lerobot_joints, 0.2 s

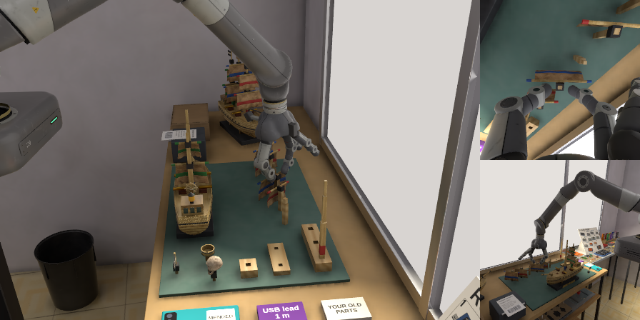R joints -34 60 -13 80 7 46 -45, 650 294 95, 4 5 -100, 69 72 7, 30, tips 0 -28 175, 30 125 157, 0 25 178, -30 125 157. Torso joints 846. Base. Camera 598 -830 668, -4 90 -43, 100 3 -3
{"j1.pos": -34.2, "j2.pos": 59.5, "j3.pos": -12.7, "j4.pos": 79.6, "j5.pos": 7.4, "j6.pos": 45.9, "j7.pos": -44.9, "grip.pos": 20, "thumb_x.pos": 0.0, "thumb_y.pos": -27.8, "thumb_z.pos": 175.4, "index_x.pos": 30.3, "index_y.pos": 124.7, "index_z.pos": 156.8, "middle_x.pos": 0.0, "middle_y.pos": 25.4, "middle_z.pos": 178.1, "ring_x.pos": -30.3, "ring_y.pos": 124.5, "ring_z.pos": 156.9, "t1.pos": 845.6, "forward.pos": 0.0, "left.pos": 0.0, "turn_left.pos": 0.0}

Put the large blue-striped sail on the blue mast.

{"j1.pos": -34.9, "j2.pos": 60.5, "j3.pos": -13.7, "j4.pos": 79.4, "j5.pos": 9.5, "j6.pos": 45.2, "j7.pos": -45.9, "grip.pos": 20, "thumb_x.pos": 0.0, "thumb_y.pos": -28.0, "thumb_z.pos": 175.4, "index_x.pos": 30.3, "index_y.pos": 124.8, "index_z.pos": 156.7, "middle_x.pos": 0.0, "middle_y.pos": 25.5, "middle_z.pos": 178.1, "ring_x.pos": -30.3, "ring_y.pos": 124.8, "ring_z.pos": 156.7, "t1.pos": 845.4, "forward.pos": 0.0, "left.pos": 0.0, "turn_left.pos": 0.0}
